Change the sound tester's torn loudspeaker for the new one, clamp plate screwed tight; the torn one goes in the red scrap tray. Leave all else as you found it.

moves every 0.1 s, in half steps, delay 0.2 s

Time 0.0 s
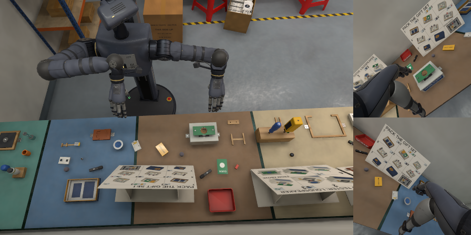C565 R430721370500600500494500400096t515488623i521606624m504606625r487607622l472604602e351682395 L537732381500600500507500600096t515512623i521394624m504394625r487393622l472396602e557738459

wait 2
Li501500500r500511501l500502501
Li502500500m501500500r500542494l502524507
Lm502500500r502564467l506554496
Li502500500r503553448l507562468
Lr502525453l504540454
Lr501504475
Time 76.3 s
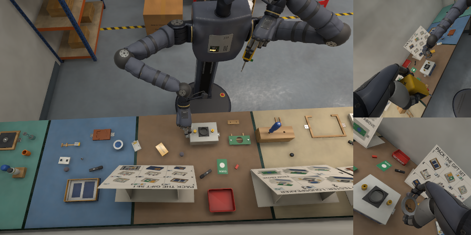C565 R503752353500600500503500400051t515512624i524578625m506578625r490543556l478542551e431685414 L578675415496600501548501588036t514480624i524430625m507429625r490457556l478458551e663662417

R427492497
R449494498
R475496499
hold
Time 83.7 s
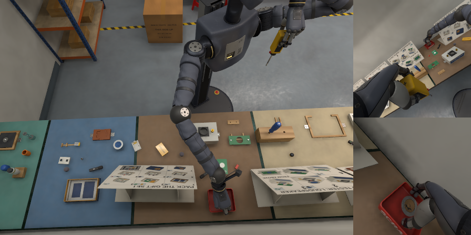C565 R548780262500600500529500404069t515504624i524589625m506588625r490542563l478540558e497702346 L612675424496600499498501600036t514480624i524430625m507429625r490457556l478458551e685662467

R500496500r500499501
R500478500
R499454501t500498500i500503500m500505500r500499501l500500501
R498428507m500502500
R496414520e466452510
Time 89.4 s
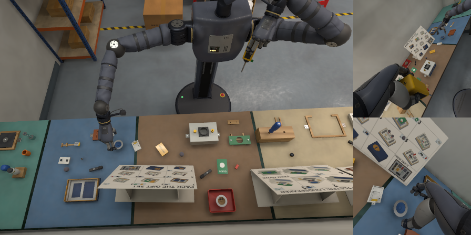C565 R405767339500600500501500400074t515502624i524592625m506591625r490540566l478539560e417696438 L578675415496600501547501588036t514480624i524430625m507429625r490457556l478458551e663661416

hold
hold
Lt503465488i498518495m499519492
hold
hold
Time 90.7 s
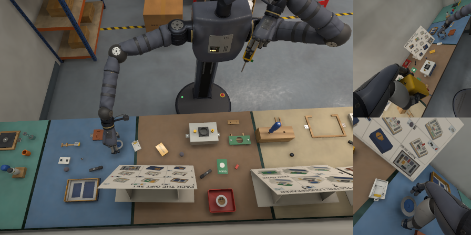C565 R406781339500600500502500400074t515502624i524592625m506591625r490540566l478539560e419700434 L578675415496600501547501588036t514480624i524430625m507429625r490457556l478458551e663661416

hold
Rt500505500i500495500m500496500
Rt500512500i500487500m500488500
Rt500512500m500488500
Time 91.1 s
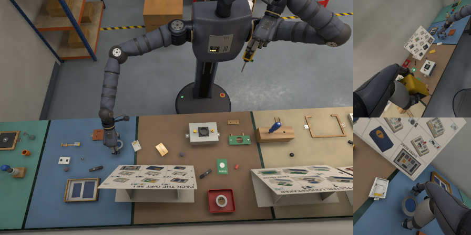C565 R406783339500600500502500400074t515502624i524592625m506591625r490540566l478539560e419701433 L578675415496600501547501588036t514480624i524430625m507429625r490457556l478458551e663661416

Rt500501500i500499500m500496500
Rt500504500i499499500m500499500l501500499
Rt501509499i499497500m500498499r500500497l501500498
Rt501516499i499491500m500494499l501500497
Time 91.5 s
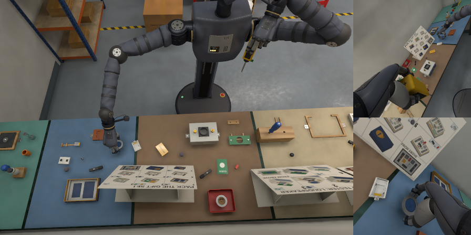C565 R406783339500600500502500400056t515511624i524582625m506582625r490540566l478539560e419701433 L578675415496600501547501588036t514480624i524430625m507429625r490457556l478458551e663661416

Rm500494499r500500497
Rt500514498i500491499m500492499r500500497l500500498
Rr500500497l500500498
Rl500500498
R500496500t501515498r500500497l501501498
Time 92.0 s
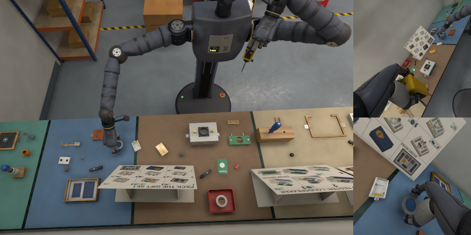C565 R406782339500600500502500400051t515514625i524580626m506581625r490540562l479540557e419701433 L578675415496600501547501588036t514480624i524430625m507429625r490457556l478458551e663661416

R501474501
R501448501r500501497l500501498
R504422502e491470522 Le499500501
R515408502
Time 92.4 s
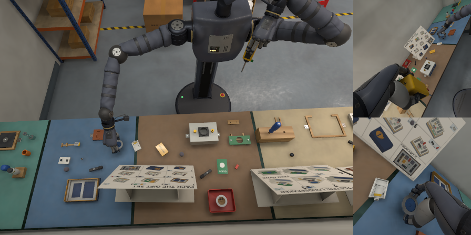C565 R406781339500600500502500400051t515514624i524579625m506580625r490540559l479540554e419700434 L578675415496600502547501588036t514480624i524430625m507429625r490457556l478458551e663662416

R549422506r500501499l500501498
R583450511
R600472511 Lt504464488
R606482511t502515498r499501499
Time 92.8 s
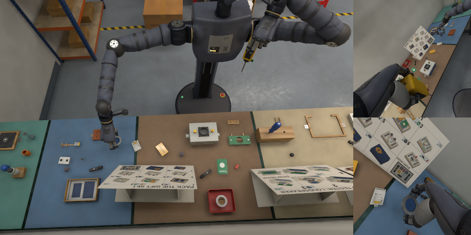C565 R411764340500600500502500400051t515514624i524579625m506580625r490541557l478541552e416695440 L578675415496600501547501588036t514480624i524430625m507429625r490457556l478458551e663662416

R609486512
R609486512e503490494
R607486513e505486485
R607486513
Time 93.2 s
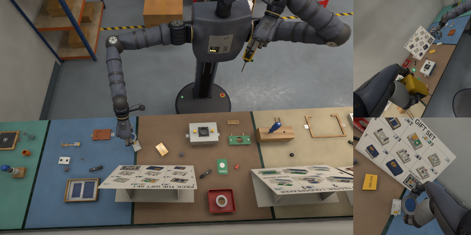C565 R433759342500600500502500400051t515514624i524579625m506580625r490542556l478542551e416694443 L578675415496600502547501588036t514480624i524430625m507429625r490457556l478458551e663662416

R609486512
R609486512
R607486510
R607488513e522480450
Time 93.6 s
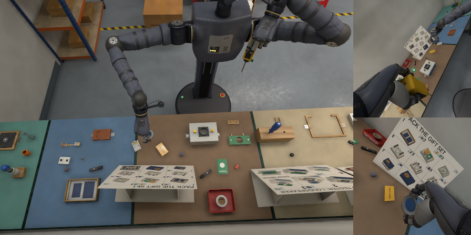C565 R456756345500600500502500400051t515514624i524579625m506580625r490542556l478542551e417692439 L578675415496600501547501588036t514480624i524430625m507429625r490457556l478458551e663662416

R607486513
R607484513
R609486512
R607488513
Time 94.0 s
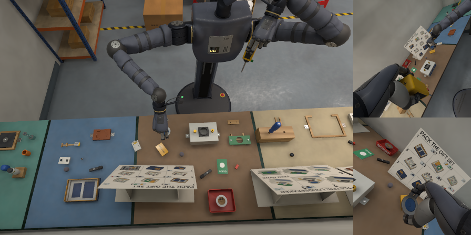C565 R479753348500600500502500400051t515514624i524579625m506580625r490542556l478542551e422688428 L578675415496600502547501588036t514480624i524430625m507429625r490457556l478458551e662662417

R607486513500498500500e554478429
R609484512e565476426
R609486512e572478428
R604492513e575484434
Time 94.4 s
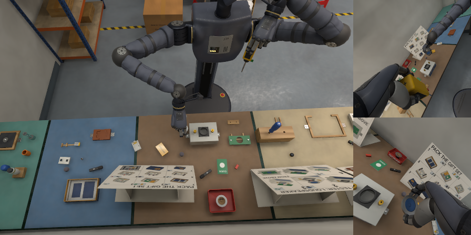C565 R503750350500600500502500400051t515514624i524579625m506580625r490542556l478542551e432684413 L578675415496600501547501588036t514480624i524430625m507429625r490457556l478458551e662662416

R593508512e572492442
R576526509
R542538505
R514540503
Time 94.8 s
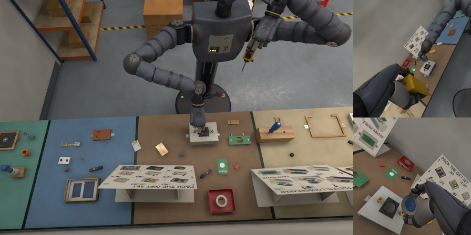C565 R525750353500600500503500400051t515514624i524579625m506580625r490542556l478542551e448681399 L579675415496600501547501588036t514480624i524430625m507429625r490457556l478458551e663662416

R499526501
hold
hold
hold
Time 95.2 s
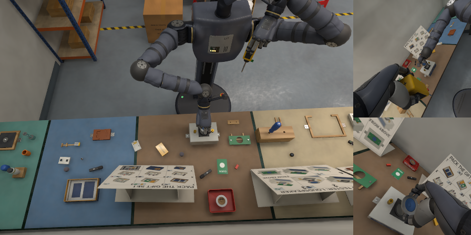C565 R530757354500600500503500400051t516514624i524579625m506580625r490542556l478542551e453685394 L578675415496600501547501588036t514480624i524430625m507429625r490457556l478458551e663662416

hold
Lt505464488
hold
hold
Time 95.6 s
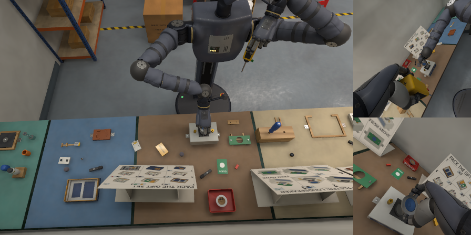C565 R530757354500600500503500400051t516514624i524579625m506580625r490542556l478542551e453685394 L579675415496600501547501588036t514480624i524430625m507429625r490457556l478458551e663662416

R501516501
R500534503
R500542503
R499538501e506516495
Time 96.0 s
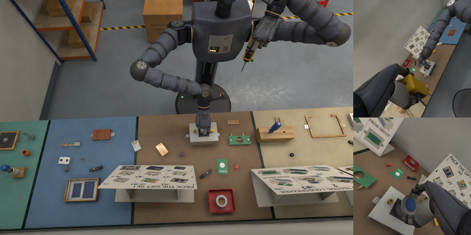C565 R530758354500600500503500400051t516514624i524579625m506580625r490542556l478542551e453686394 L578675415496600501547501588036t515480624i524430625m507429625r490457556l478458551e663662416

R499530501t500515498i498492499r500501500
R501524501
R501522501
R500518500t500511499i499494499m500495499
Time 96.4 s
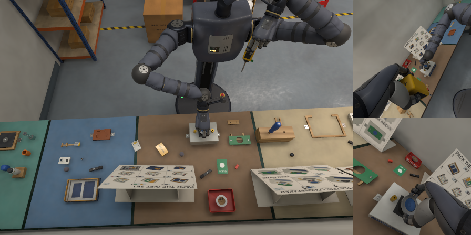C565 R530766354500600500503500400051t515514624i524579625m506580625r490542556l478542551e454690393 L578675415496600501547501588036t515480624i524430625m507429625r490457556l478458551e663662416

R499512501t500504500i500498500m500498500
Rt500499500i500501500m500501500
Rt500498500i500502500m500502500
Rt500497500i500503500m500504500
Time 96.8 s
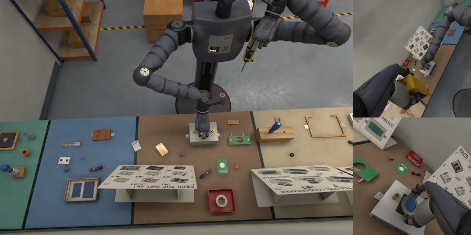C565 R530771354500600500503500400052t515513624i523580625m506580625r490543556l478542551e455693392 L578675415496600501547501588036t515480624i524430625m507429625r490457556l478458551e663662416

Rt500496500i500504500m500504500
Rt500491500i500509500m500508500r500498503l500498504
Rt500493500r500499503l500499503
Ri500505500r500498507l501498506
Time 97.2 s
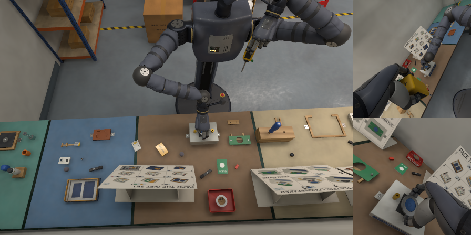C565 R530771354500600500503500400060t515509624i523584625m506584625r490543556l478542551e455693392 L578675415496600501547501588036t515480624i524430625m507429625r490457556l478458551e663662416

Rl501500503
Rr500500504l500500503
Rr500500502l500500502
Rr500500502
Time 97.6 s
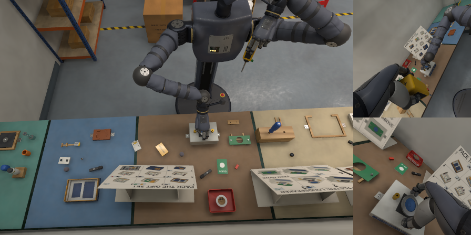C565 R530771354500600500503500400072t515503624i523590625m506590625r490540563l479540557e455693392 L578675415496600501547501588036t515480624i524430625m507429625r490457556l478458551e663662416

hold
Rr500500502l501500501
R500496500
R500478500
R504458499t500501500l500499501 Lt503464488
R528450496499500501500t500505500i500498500m500497500r500500499l500499500
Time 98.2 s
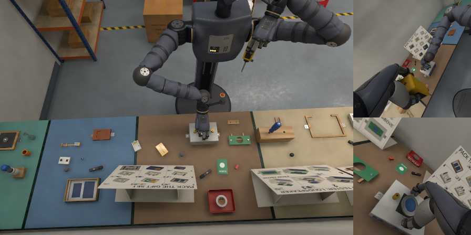C565 R530770354500600500503500400072t515503624i523590625m506590625r490541566l479540559e455693392 L578675415496600501547501588036t515480624i524430625m507429625r490457556l478458551e663662416

R556456490t500501500i501500500m500499500r500499500e549472477
R581476482i500499500e579482465
R593498477500500503500m500501500e591500463
R597510479l500500501e599512466
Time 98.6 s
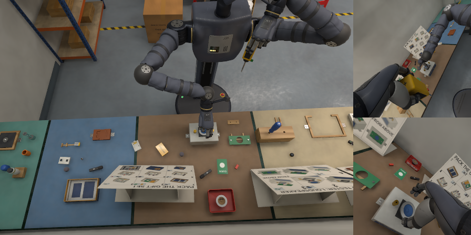C565 R536761353500600499503499400068t515506624i523589625m506588625r490540566l478539559e459688390 L578675415496600501547501588036t515480624i524430625m507429625r490457556l478458551e663662416

R597510479499500501500r500501500e597516473
R597508479e598516480
R596510480499498501500e594518487
R583520484499498501500e581522493
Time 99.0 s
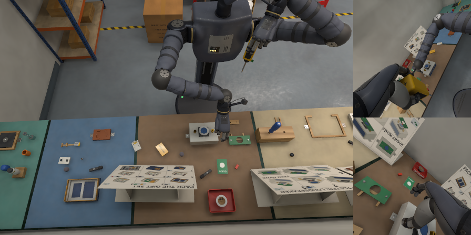C565 R557762348498600500503500400070t515505624i523589625m506589625r490540566l478539560e480689383 L579675415496600501547501588036t515480624i524430625m507429625r490457556l478458551e663662416

R561532487e568526497
R536546492497500500500
R516552496
R503550500
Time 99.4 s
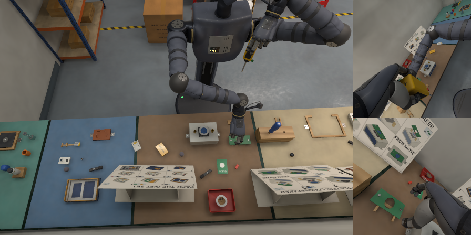C565 R574766344496600499504500400070t515505624i523589625m506589625r490541566l478539560e498693382 L579675415496600501547501588036t515480624i524430625m507429625r490457556l478458551e662662416

R500538500
R499522501
hold
hold
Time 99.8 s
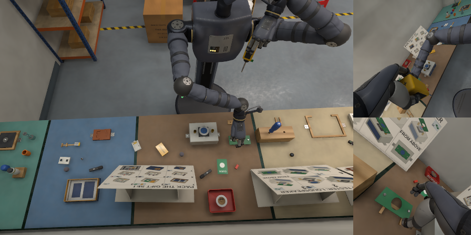C565 R577776344497600498504499400070t515505624i523589625m506589625r490541566l478539560e502700382 L578675415496600501547501588036t515480624i524430625m507429625r490457556l478458551e663662416

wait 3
R500500500
hold
R500500500
hold
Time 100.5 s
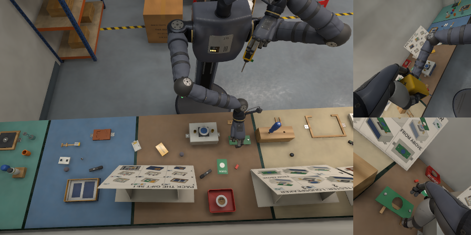C565 R576777344497600498504498400070t515505624i523589625m506589625r490541566l478539560e502701382 L578675415496600501547501588036t515480624i524430625m507429625r490457556l478458551e663662416

R500502500
R501514501500502500500
R500526503500504500500
R500530503500504500500e510514502
R501528501
R501522501
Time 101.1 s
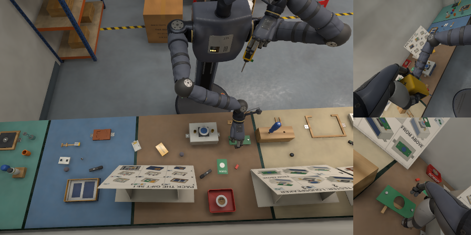C565 R577781344497600498502498400070t515505624i523589625m506589625r490541566l478539560e503703382 L578675415496600501547501588036t515480624i524430625m507429625r490457556l478458551e663662416

R499518501
R499510501
R500504500
hold
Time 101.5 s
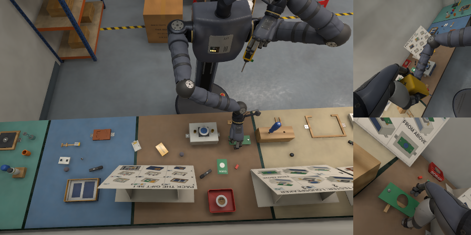C565 R577786344497600499501499400070t515505624i523589625m506589625r490541566l478539560e504706383 L578675415496600501547501588036t515480624i524430625m507429625r490457556l478458551e663662416

hold
R499500501t500504500i500496500m500496500
Rt500512500i500488500m500488500
Rm500488500
Rt500511500i500489500m500489500
Rt500501500i500500499m500500499l501500499
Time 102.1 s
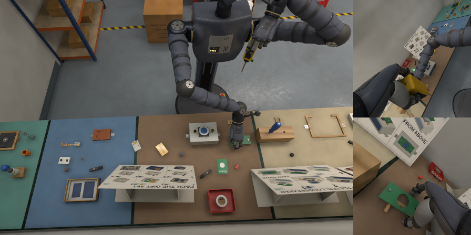C565 R577786344497600498501498400062t515508625i523585625m506585625r490541566l478539560e504706383 L578675415496600501547501588036t515480624i524430625m507429625r490457556l478458551e663662416

Rt501507499i500499500m500498499r500500498l501501498
Rt501513498i500497499m500496498r500500497l501500497
Ri500495500l501500497
Rt500513498i499491499m500492498r500500497l501500497
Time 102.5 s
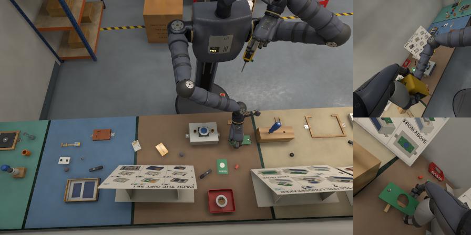C565 R577786344497600498501498400051t515514624i524580625m506580625r490541565l479539559e504706383 L578675415496600501547501588036t515480624i524430625m507429625r490457556l478458551e663662416

Rm500491499r500500497
Rl500500498
Rt501514498r500500497l500500498
hold
R500496500i500493499m499493498r500501497l500501498
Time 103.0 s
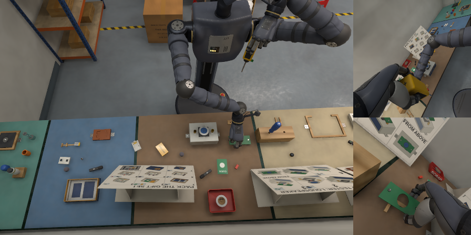C565 R577786344497600498501498400049t515514624i523578625m507578625r490540561l479539555e504706383 L578675415496600501547501588036t515480624i524430625m507429625r490457556l478458551e663662416

R500484500
R500468500
R500448500r500501498l500501498
R499432501e489454497
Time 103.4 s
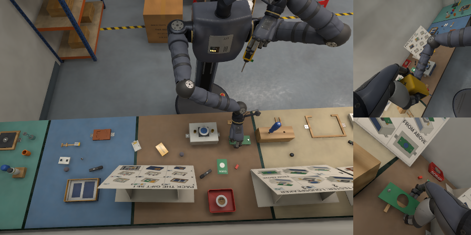C565 R577785344497600498501498400049t515514624i524578625m506578625r490541558l479540553e504706382 L578675415496600501547501588036t515480624i524430625m507429625r490457556l478458551e663662416

R491424502e485448495
R481422503r499501499l500501499e476450498
R456430505e446452501
R430438507
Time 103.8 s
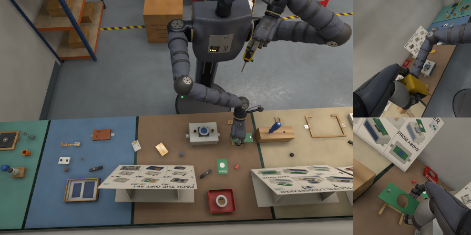C565 R576772344497600498501498400049t515514624i524578625m506578625r490542557l478541551e501697382 L578675415496600501547501588036t515480624i524430625m507429625r490457556l478458551e663661416

R409450510501500499500
R399456511500500497500
R396466514e393474525
R397474516501498499500e395474534
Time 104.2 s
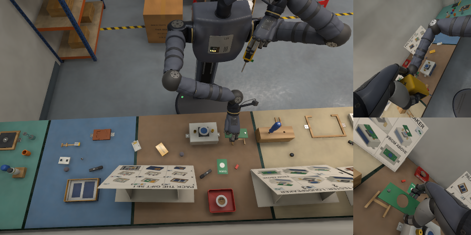C565 R563758346497600498501498400049t515514624i524578625m506578625r490542556l478542550e486688383 L579675415496600501547501588036t515480624i524430625m507429625r490457556l478458551e663662417

R403484516501498499500e402484538
R410498518500498497500e408498541
R420516519e423512538
R433532521502500496500e435518536
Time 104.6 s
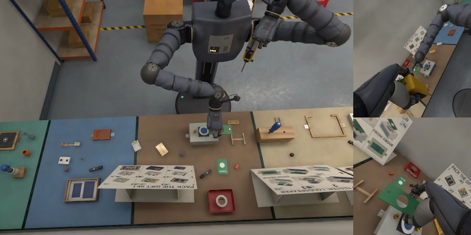C565 R541753349499600498502498400049t515514624i524578625m506578625r490542556l478542550e463683389 L578675415496600502547501588036t515480624i524430625m507429625r490457556l478458551e663662416

R448538518
R466536513
R483534508t500514498m501494499r500501500
R494532503
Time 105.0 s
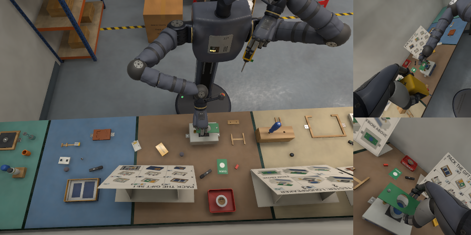C565 R526758353502600498503498400049t515514624i524578625m506578625r490542556l478542550e449687397 L578675415496600501547501588036t515480624i524430625m507429625r490457556l478458551e663662416

R499518501
R500506500
hold
hold
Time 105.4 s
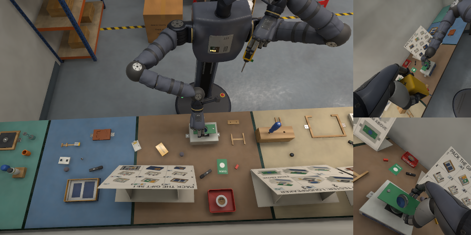C565 R524764353502600498503498400049t515514624i524578625m507578625r490543556l478542550e447691398 L578675415496600502547501588036t515480624i524430625m507429625r490457556l478458551e663662417

hold
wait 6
R499504501500500497500
R499510501
R500510503
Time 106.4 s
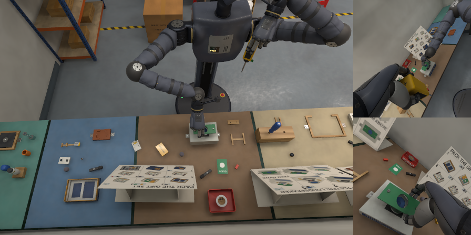C565 R524764353502600498503498400049t515514624i524578625m507578625r490543556l478542550e447691397 L578675415496600501547501588036t515480624i524430625m507429625r490457556l478458551e663662416

R501508501t502515499m499493499
R501508501
R500508500
R499506501
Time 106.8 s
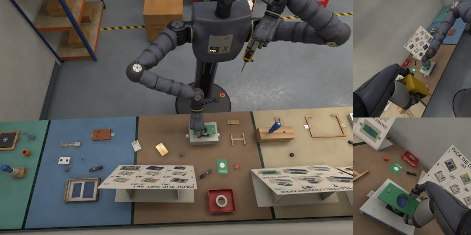C565 R524767354503600498503498400049t515514624i524578625m507578625r490543556l478542550e447692398 L578675415496600501547501588036t515480624i524430625m507429625r490457556l478458551e663662416

R499506501
hold
hold
hold
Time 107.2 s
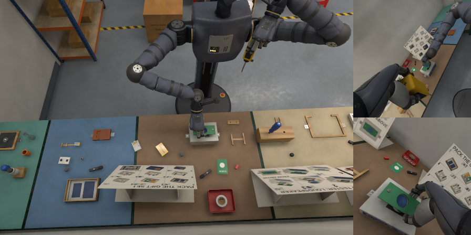C565 R523768354503600499503499400049t515514625i524578625m506578625r490543556l478542550e447693398 L578675415496600501547501588036t515480624i524430625m507429625r490457556l478458551e663662416

hold
hold
Lt502464488
hold
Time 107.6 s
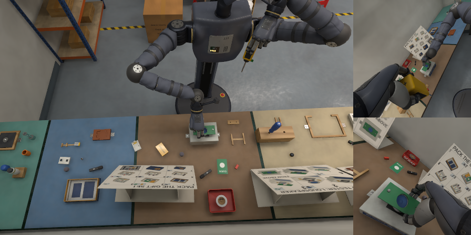C565 R523768354503600499503499400049t515514625i524578625m506578625r490543556l478542550e447693397 L578675415496600501547501588036t515480624i524430625m507429625r490457556l478458551e663662416

hold
R500502500
R500506500t500511499i499495500m500495499
Rt500504500i500498500m500498500
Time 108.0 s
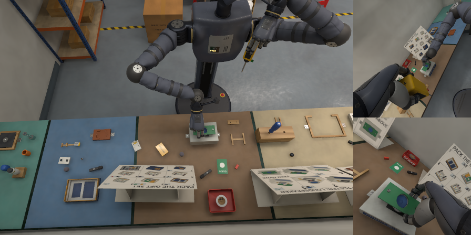C565 R523768354503600499503498400049t515514625i524578625m506578625r490543556l478542550e447693397 L578675415496600501547501588036t513480624i524430625m507429625r490457556l478458551e663662416

Rt500499500i500501500m500501500
Rt500498500i500502500m500502500
Rt500497500i500503500m500504500
Rt500496500i500504500m500504500
Rt500491500i500510500m500510500r500498503l500498504 Lt505464488i498517495
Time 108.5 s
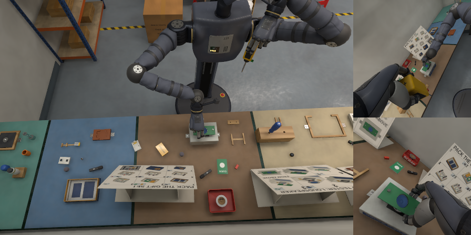C565 R524769354503600499503498400053t515512625i524580625m506580625r490543556l478542550e447694397 L578675415496600501547501588036t513480624i524430625m507429625r490457556l478458551e663662416

Rr500499503l500499503
Ri500506500r500498507l501498506
Rr500500504l501499503
Rr500499503l501498503
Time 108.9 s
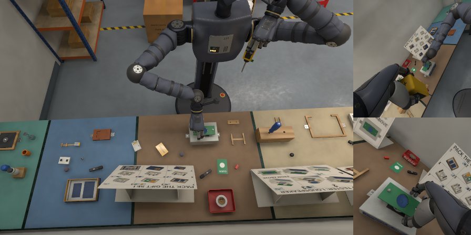C565 R523769354503600499503498400069t515505625i524589626m506588625r490542558l478540553e447694397 L578675415496600501547501588036t514480624i524430625m507429625r490457556l478458551e663662416

Rr500500502l501499503
Rt500501500r500500502l500500502
Rr500500502l500500502
Rr500500502
R500496500 L499500499
R500478500r500499501e497484503 L485508487500504500500
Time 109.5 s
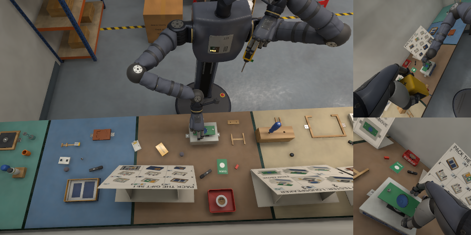C565 R523769354503600499503498400072t515503625i524590625m506590625r490541564l478539558e447694397 L578675415496600501547501588036t514480624i524430625m507429625r490457556l478458551e663662416

R499456501t500498500i500502500m500502500e493470507 L471516472500510500500
R493440498503500492500e478468520 L454526456500516500500
R486438494509500483500e466472531 L443536444500518500500
R478450493517500477500e456482541 L435540438500520500500
